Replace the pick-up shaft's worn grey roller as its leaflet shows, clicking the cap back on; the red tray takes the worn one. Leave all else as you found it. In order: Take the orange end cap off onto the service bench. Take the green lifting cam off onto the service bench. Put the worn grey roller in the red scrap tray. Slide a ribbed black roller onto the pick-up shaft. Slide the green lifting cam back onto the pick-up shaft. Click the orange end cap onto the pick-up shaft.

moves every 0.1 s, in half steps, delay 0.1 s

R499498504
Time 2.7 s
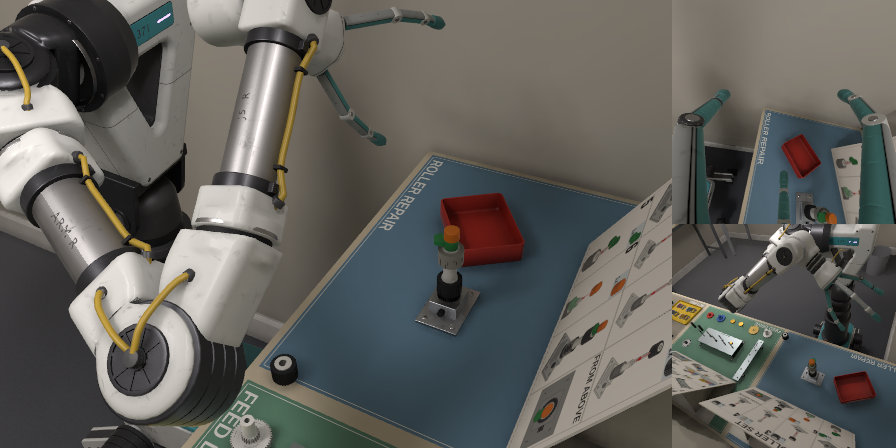C538 R506604463551558563571513431175t500404700i583548700m417548700e455610346

R501500498496506505500t500506500i495497500m505497500
R505504491493516512500t500512500i490494500m510494500
R509506486489526519500t500512500i490494500m510494500
R511508483487532525500t500511500i491495500m509495500
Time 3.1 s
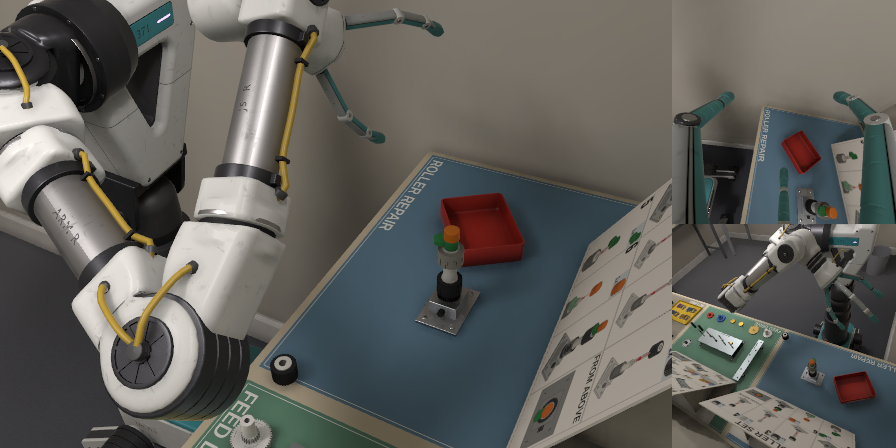C538 R506604462552562559567514427161t500413700i575543700m425543700e456609346

R511508483485534527500t500511500i490495500m510495500
R511508481484534528500t500511500i490495500m510495500
R511508481484534528500t500511500i491495500m509495500
R514508480484534528500t500511500i491494500m509494500
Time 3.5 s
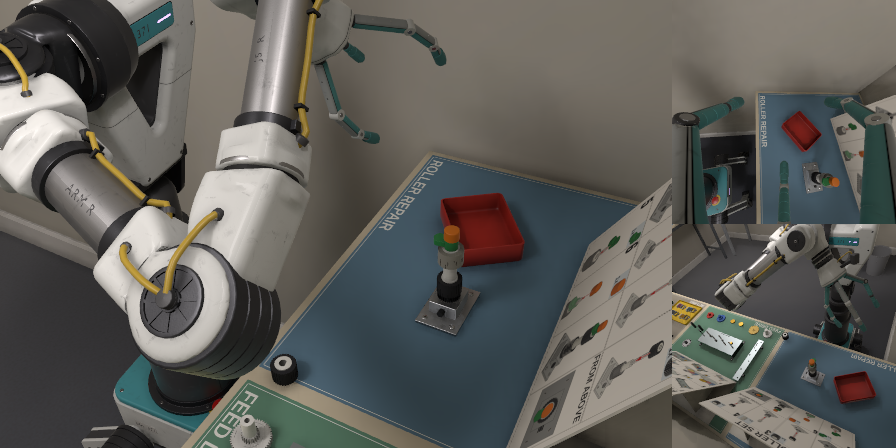C538 R508607457551574544549517414133t500427700i563537700m437537700e464599349

R514510480485534527500t500511500i491494500m509494500
R514510480484534526500t500511500i490494500m510494500e529446524
R514510480484534526500t500511500i490495500m510494500e521434518
R514510480484534526500t500511500i490494500m510494500e516422516
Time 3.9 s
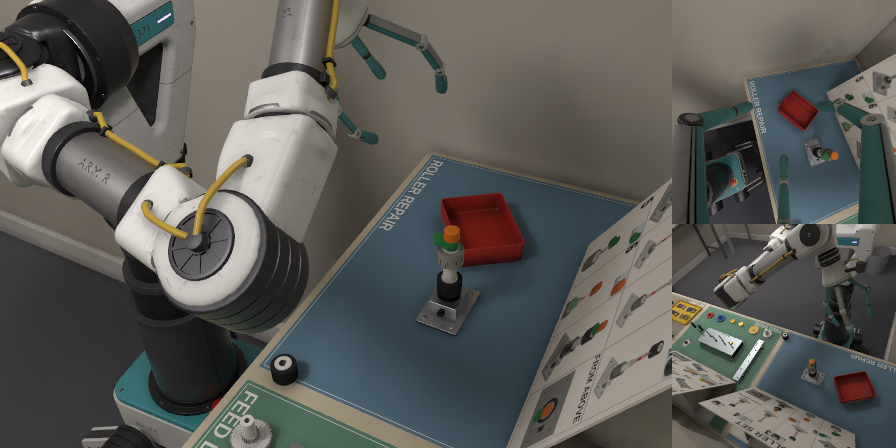C538 R510610452546585527529515405106t500442700i552530700m448530700e471590354

R515510482485534527500t500511500i490494500m510494500e509420511
R514510480487532525500t500512500i490494500m510494500e504424508
R515512476489526519500t500512500i490494500m510494500e493434499
R517518467490516512500t500512500i490494500m511494500e483460486
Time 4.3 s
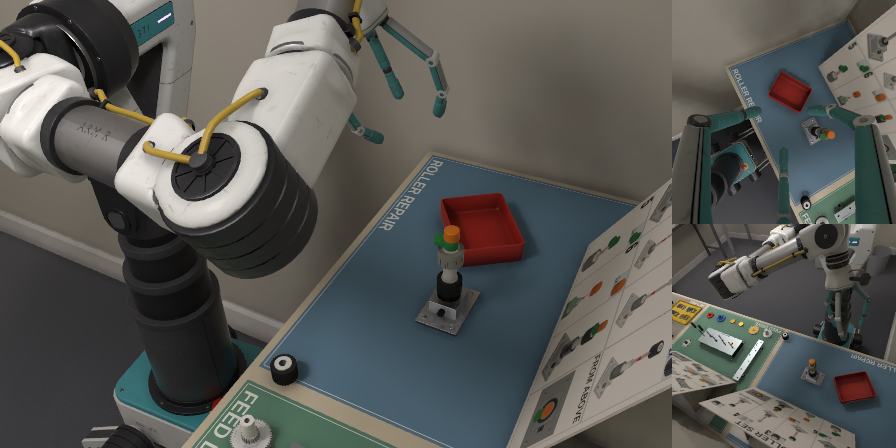C538 R512612448536593512508510401076t500457700i539523700m461522700e473577357

R520522457492510506500t500512500i489494500m511494500e476490475
R523526451493504505500t500513500i489494500m511494500e475510471
R523524451496502505500t500511500i489494500m511494500
R523522454496500505500t500506500i495497500m505497500
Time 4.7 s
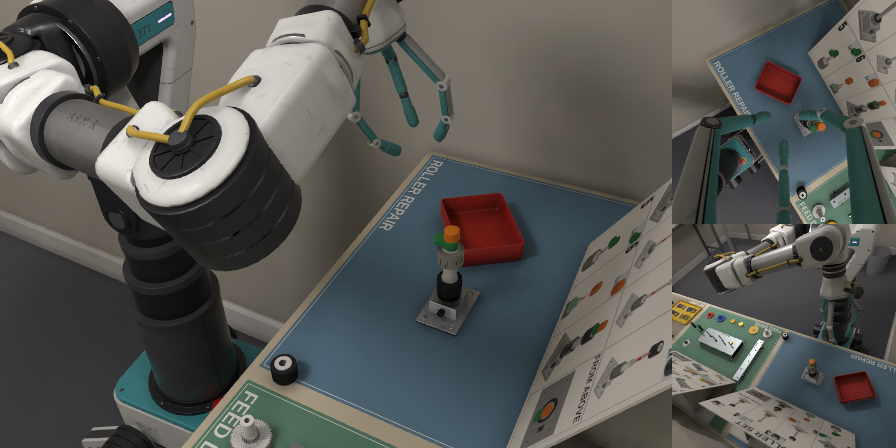C538 R516617440532595506502505400045t500473700i526515700m474515700e471572355

R523518457495500509500t500503500i495497500m505497500
R522516458496500515500t500505498i495497498m505497498
R522514461496500520500t500509497i489494496m511494496
R521512463496500520500t500499500i499500500m501500500
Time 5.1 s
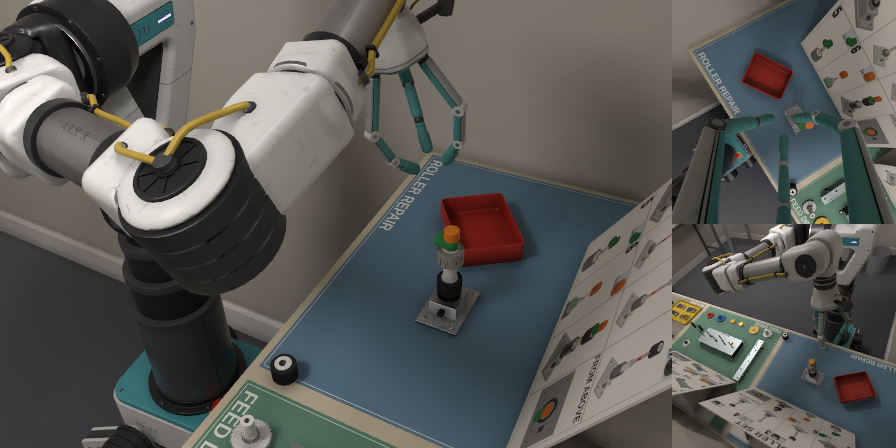C538 R519620432526597504501503400029t500480699i519511699m482511699e468574351

R520510467496500520500m497502502
R517508470497500519500t500495502e498496499
R516506474497500519500e500484503
R515506476497500516500i501500500e497480500
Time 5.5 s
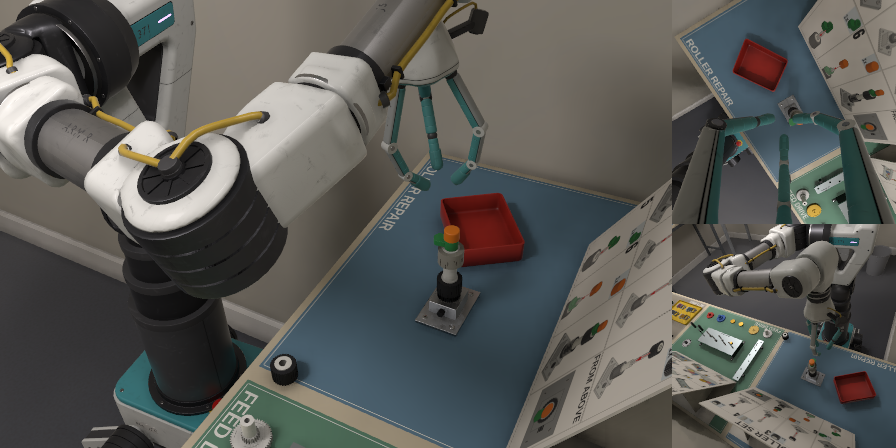C538 R522622426514599502501502400031t500478700i519511699m481511700e468575352

R514504480497500513500e499480502
R511504483498500512500e499482502
R509502486498500509500e497482500
R506502490499500507500e496482499
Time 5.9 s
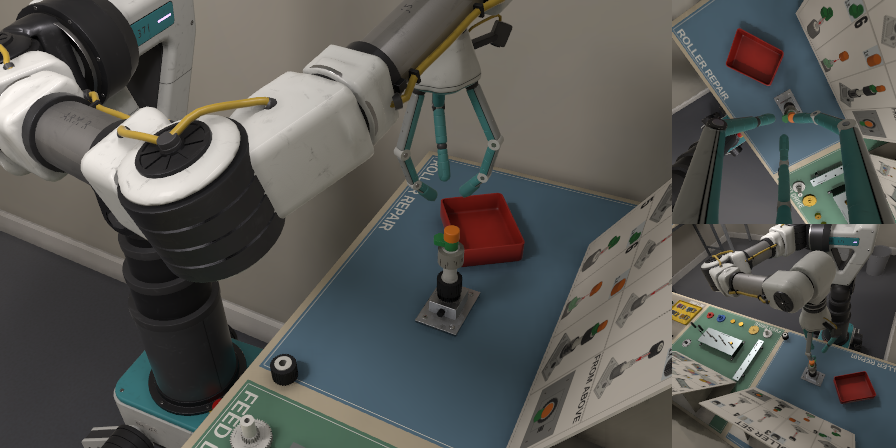C538 R524623422506600501501501400032t500478700i519511699m481511700e468572352

R504502493499500504500e497484500
R502500494e497494497
R504500495499502502500e498500499
R503500497500500503500
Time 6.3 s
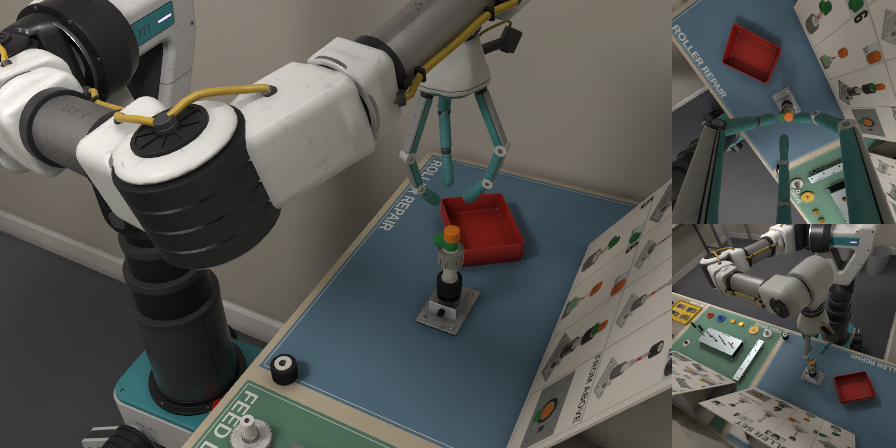C538 R524624420503600500501500400032t500478700i519511699m481511700e468569352

R503500497
R501500498500500503500
R501500498
R500500500499500502500
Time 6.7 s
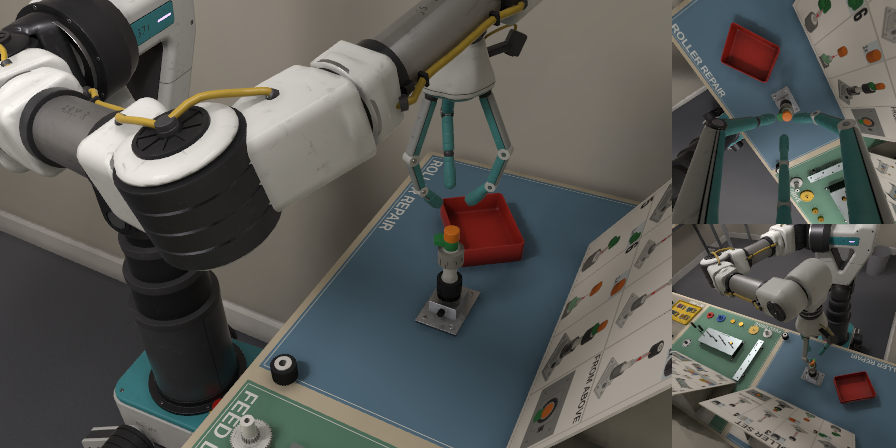C538 R525624419501600501501501400032t500478700i519511699m481511700e468569352

R500498500499500502500
R500498500
R500498500
hold
